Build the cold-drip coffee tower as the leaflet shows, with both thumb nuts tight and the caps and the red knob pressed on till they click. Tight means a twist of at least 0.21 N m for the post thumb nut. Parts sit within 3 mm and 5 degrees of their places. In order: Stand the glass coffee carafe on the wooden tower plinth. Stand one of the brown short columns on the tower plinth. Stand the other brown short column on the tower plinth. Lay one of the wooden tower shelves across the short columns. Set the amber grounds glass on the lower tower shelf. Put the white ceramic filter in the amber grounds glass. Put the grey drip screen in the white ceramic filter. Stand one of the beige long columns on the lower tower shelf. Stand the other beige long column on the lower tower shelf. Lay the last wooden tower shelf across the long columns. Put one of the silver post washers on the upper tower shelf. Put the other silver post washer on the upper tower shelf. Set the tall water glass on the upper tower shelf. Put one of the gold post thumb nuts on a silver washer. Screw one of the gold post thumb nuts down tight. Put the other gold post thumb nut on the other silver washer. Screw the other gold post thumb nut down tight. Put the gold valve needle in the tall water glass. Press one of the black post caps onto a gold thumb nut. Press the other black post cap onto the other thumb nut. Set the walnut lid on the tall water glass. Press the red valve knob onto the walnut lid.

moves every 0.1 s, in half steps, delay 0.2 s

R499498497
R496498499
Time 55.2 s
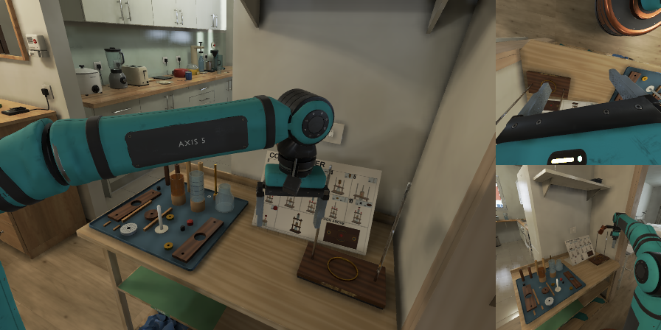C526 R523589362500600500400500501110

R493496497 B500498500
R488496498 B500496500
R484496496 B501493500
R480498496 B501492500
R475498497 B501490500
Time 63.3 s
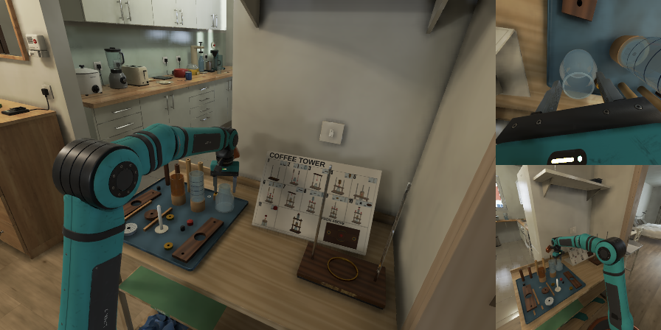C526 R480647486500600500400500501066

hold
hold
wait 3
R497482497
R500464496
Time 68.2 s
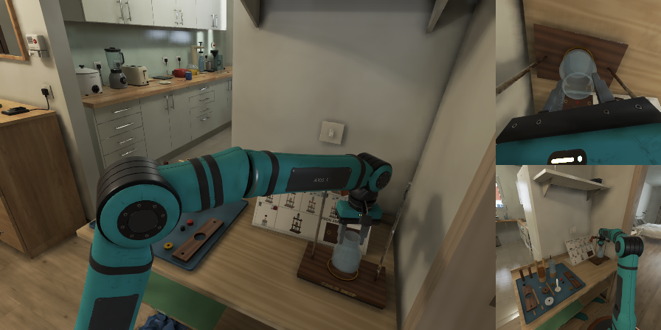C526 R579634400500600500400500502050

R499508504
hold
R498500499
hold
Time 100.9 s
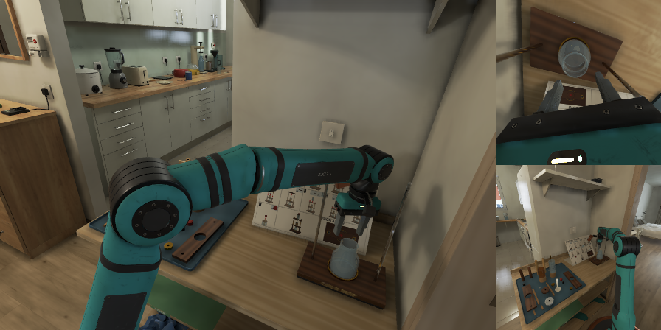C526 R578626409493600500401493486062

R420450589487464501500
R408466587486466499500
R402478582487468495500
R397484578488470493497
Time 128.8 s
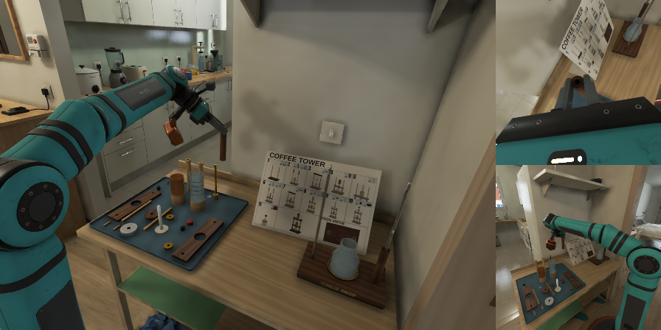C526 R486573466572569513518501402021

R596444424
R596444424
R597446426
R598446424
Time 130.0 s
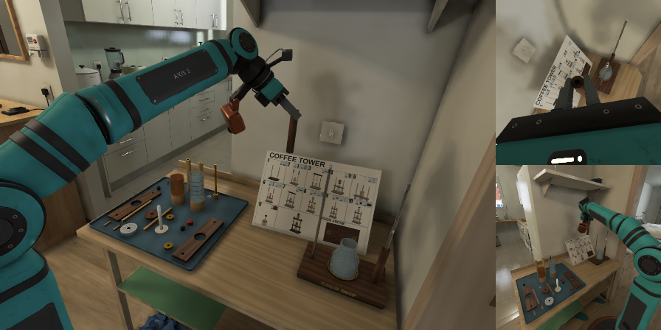C526 R538546426573568513517501401021

R584472434
R566490446
R548506461
R526520478499500497500
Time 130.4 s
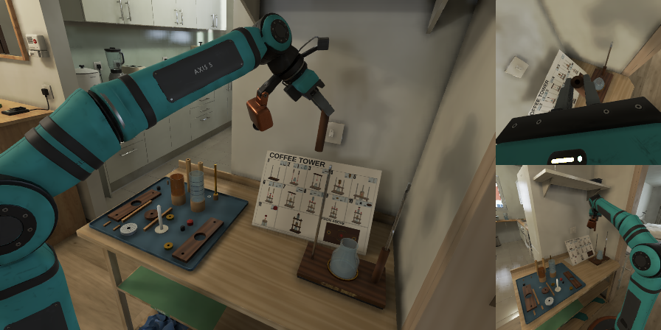C526 R555540414573568513517501401021

R509526488
R500518496
hold
hold
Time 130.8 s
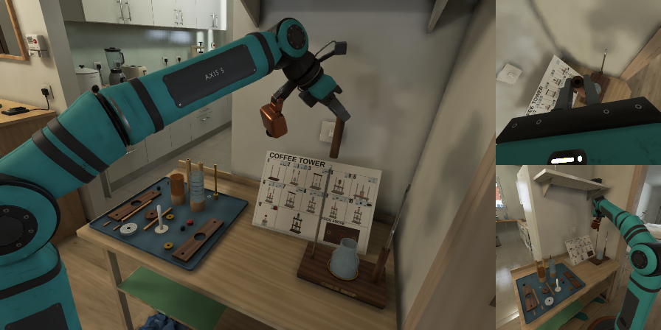C526 R560544410573567512517500401021

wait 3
R494496498
hold
hold
R495498496
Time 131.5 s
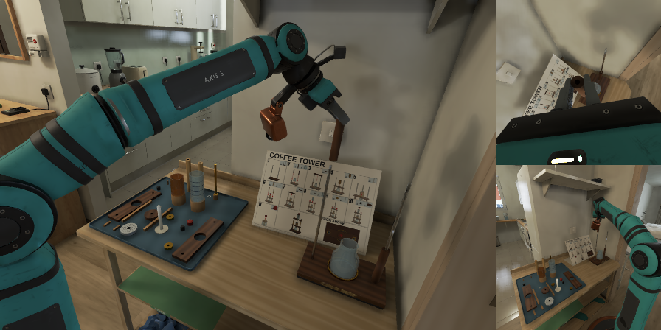C526 R560545410573567512517500401021

R497498497
hold
hold
hold
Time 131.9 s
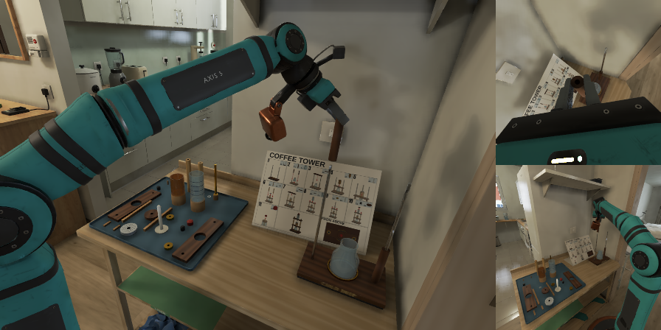C526 R559545410573567512517500401021

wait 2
R497498497
R495502496
R495506496500502500500
R496508499
R498510499
R498510499
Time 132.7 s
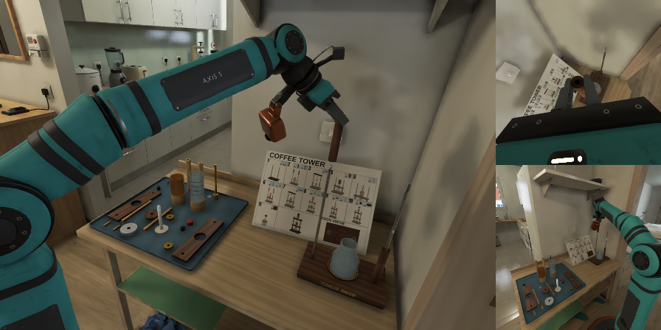C526 R559546410573567512516500401021

R497508497
R497508497
R497508497
R497510497
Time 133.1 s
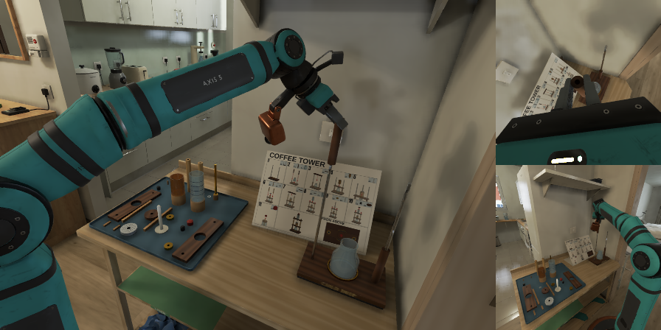C526 R559548410573567511516500401021

R497508497
hold
hold
hold
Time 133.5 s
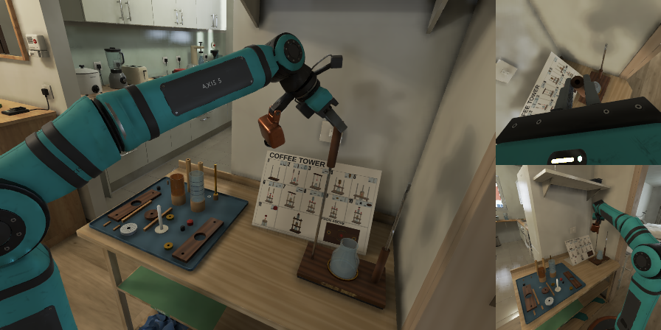C526 R559550410573567512516500401021

R498514499
R498536499
R498568499
R497592497
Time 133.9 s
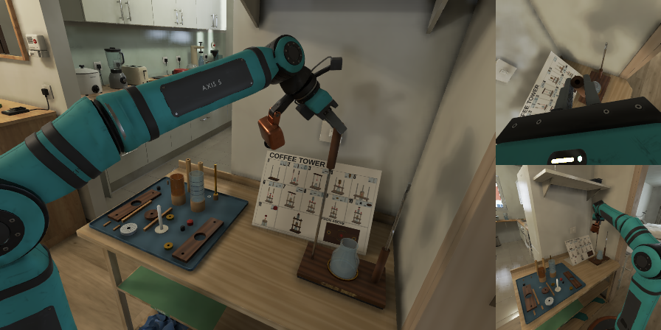C526 R559552410573567511516500401021

R497612497
R497622497
R497628497
R497630497
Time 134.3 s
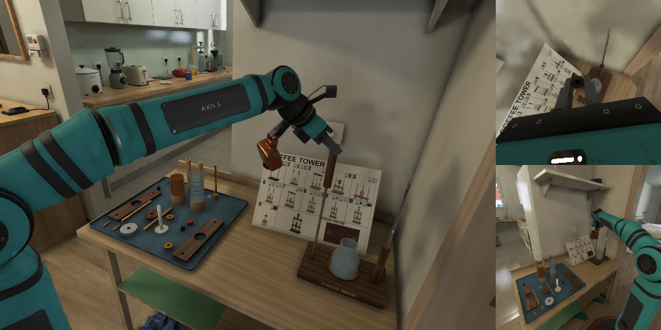C526 R559571410574567511515500401021

R497632497
R496632499
R496632499
R496630499
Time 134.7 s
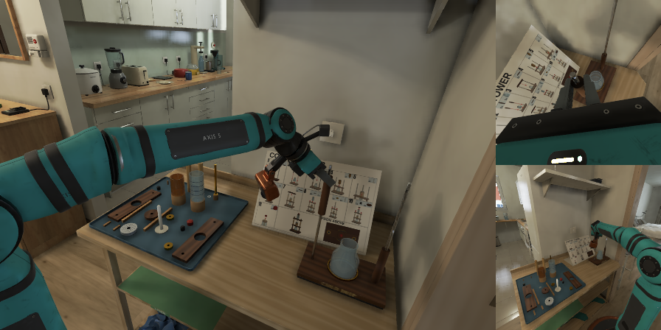C526 R559594410574567512516500401021

R497628497
R497626497
R496616499
R498600499
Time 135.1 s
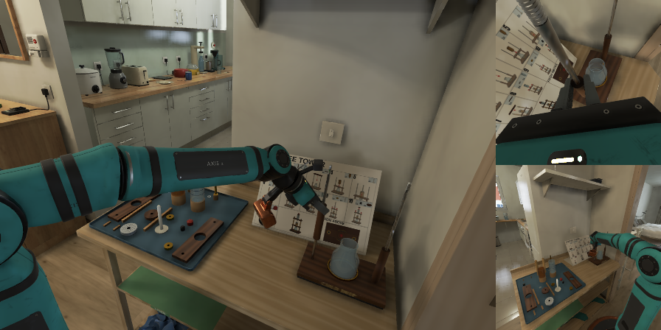C526 R559618410574567512516500401021

R498572499
R497548497
R497524497
hold
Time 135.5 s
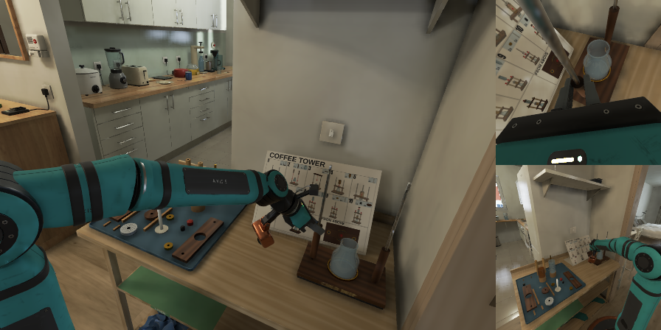C526 R559633410573567512516500401021

hold
hold
R498498499500500500514
hold
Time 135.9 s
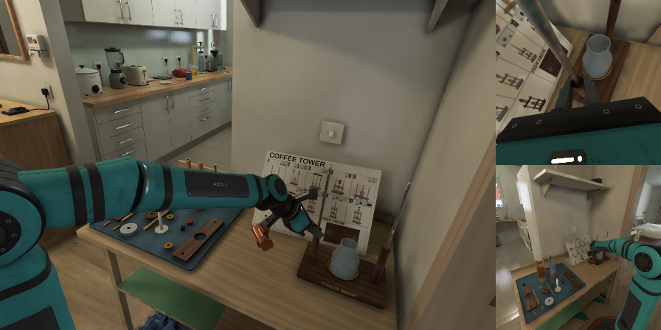C526 R559634410573567512516500401021

hold
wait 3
R482496495
R462498494499500502500
R432498493500500506500
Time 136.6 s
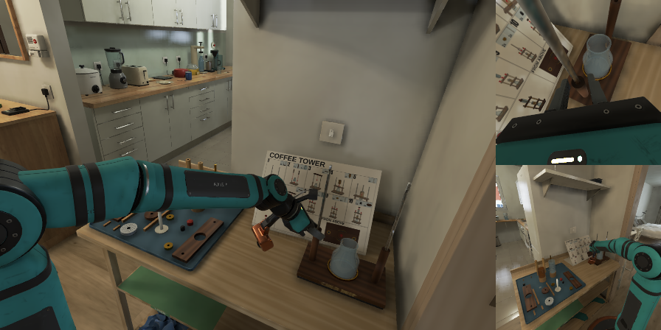C526 R559634410573567512516500401035

R409500497498502510500
R388500506497502514500
R376502516496502516500
R369504528497500518500
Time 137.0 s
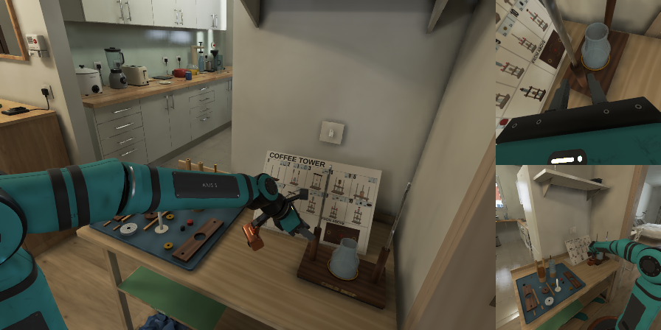C526 R547635410571570511515500401035

R369504539496500520500
R372506547498500521500
R375506552496500520500
R374504554498500521500
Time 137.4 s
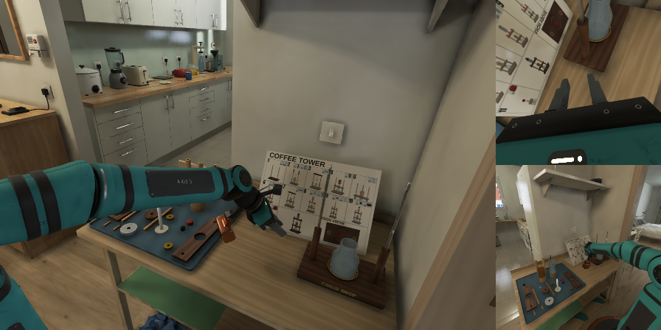C526 R525635415563577509514499401035

R374504558496500520495
R376504559498500521500
R377504562496500520496
R375502561498500523500
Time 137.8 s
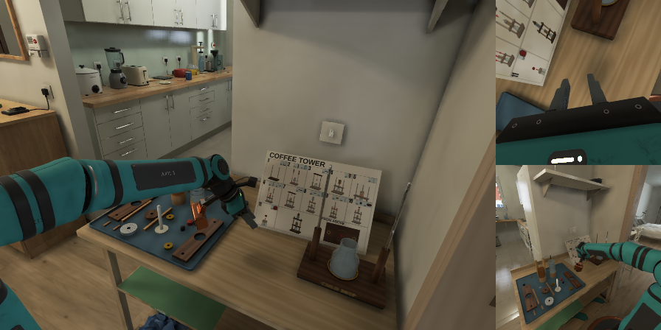C526 R503637425554584507514499401030

R375502561498500523495
R375504561498498523500
R377508562498498521495
R377512562498498521500
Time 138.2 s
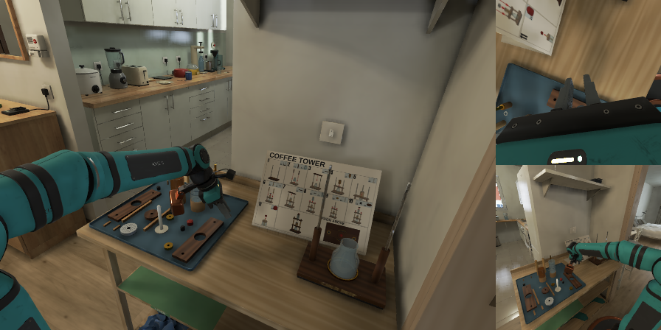C526 R482637436544590505514499401021

R378514560498500521496
R376518559498500521500
R376522559497498518497
R378524560497498518500
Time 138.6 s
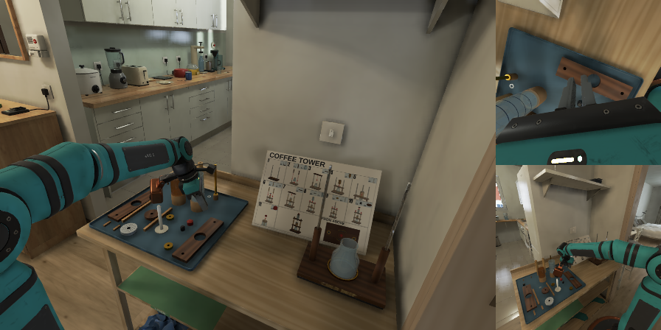C526 R461640447533594504514499401012

R379528558497498518500
R379528558500500517500
R379530558500500517500
R379530556498498516500
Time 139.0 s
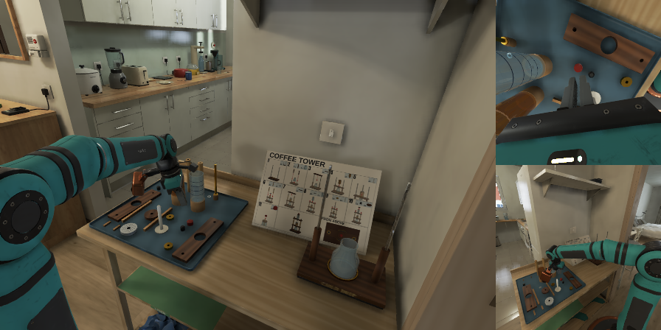C526 R440644457523597503515499401007

R379532556498498516500
R379532556498498516500
R379534556498500516500
R381534557498500516500
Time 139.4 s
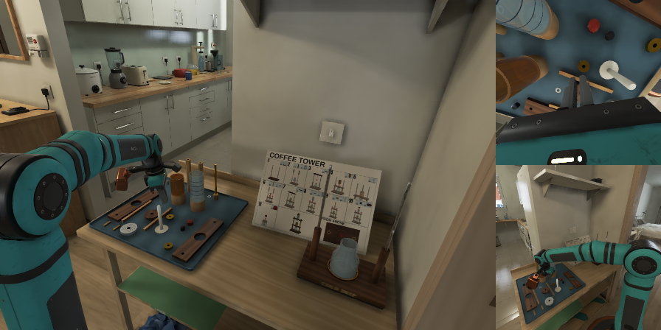C526 R419650467515599502516499401007

R384536556500500517500
R395532549501500515500
R409530542499498513500
R432520532
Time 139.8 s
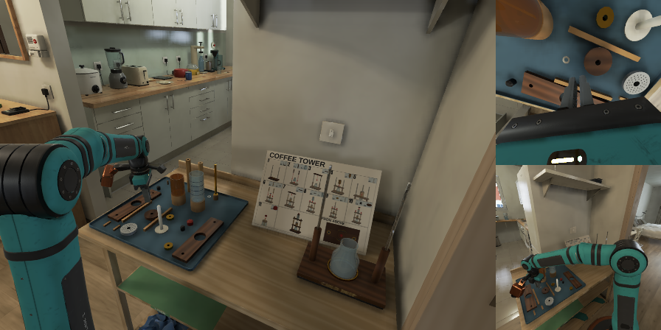C526 R398656477506600500516499401007

R453514522500500506500
R477506510
hold
hold
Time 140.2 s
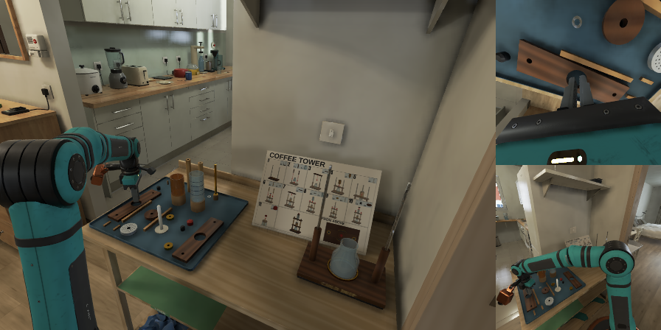C526 R387660483501600500516499401007

hold
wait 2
R503498499
R504498500
hold
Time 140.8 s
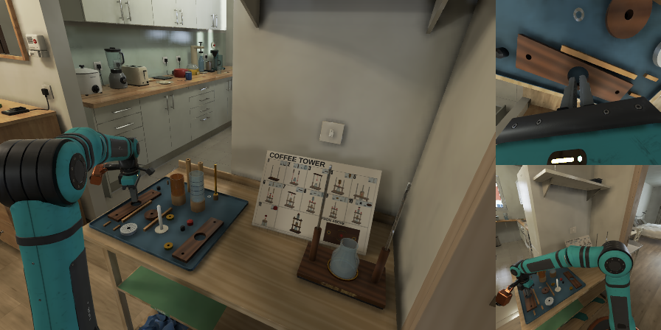C526 R386660483500600500516500401007

hold
hold
R501498498
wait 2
R501510498
R501522498501500503500
R501532498
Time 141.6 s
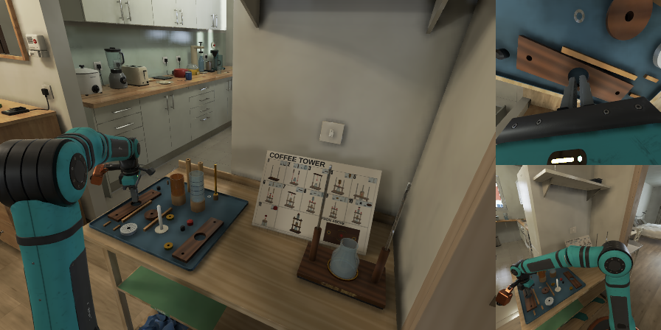C526 R387660483500600500516500401007

R501530498
R501520498
R501508498500498500525
hold
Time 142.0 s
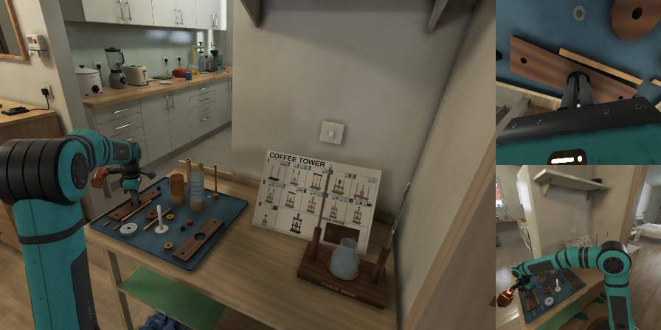C526 R387666483499600500516500401007

hold
hold
hold
hold
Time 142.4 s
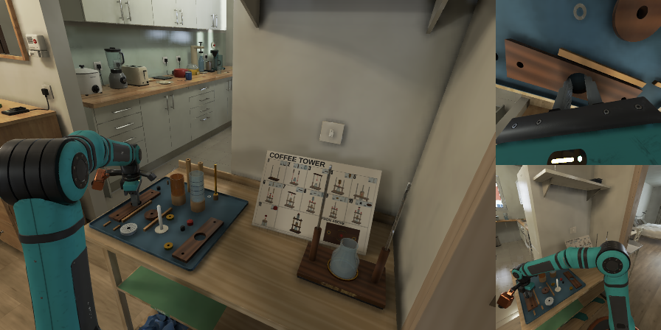C526 R387667483499600500517500401025

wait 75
R501480498
R501462496500502500500
R509438482500504500500
R517426466500508500500
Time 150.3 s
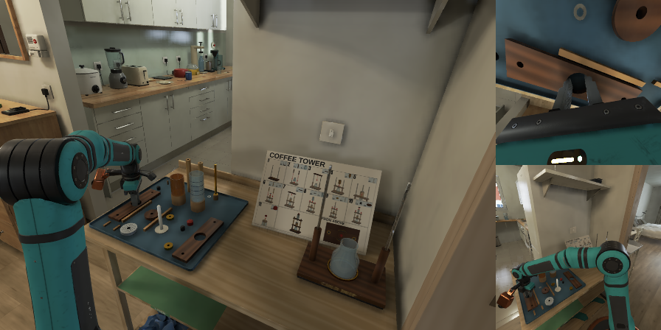C526 R387664483499600500516500401025

R531416441500514500500
R545414423500518500500
R559414414500522500500
R568416413500524500500
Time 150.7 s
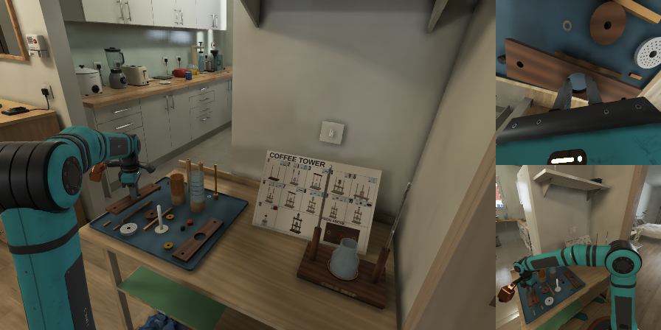C526 R391651475499600500509500400025

R579420419501526498500
R587422424501526498500
R594424434501526498500
R600426440501526498500
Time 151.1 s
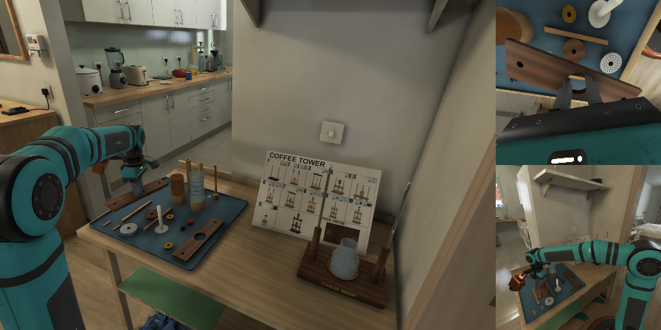C526 R404637460500600501494501400025

R606428447501526498500
R609430450501524496500
R612430455501524496500
R614432456500524496500
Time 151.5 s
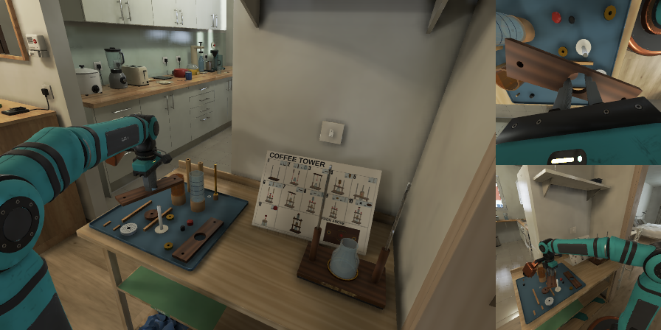C526 R422625451500600502479502402025

R615434459499526497500
R617434459499526497500
R617434459499526497500
R618436460500524496500
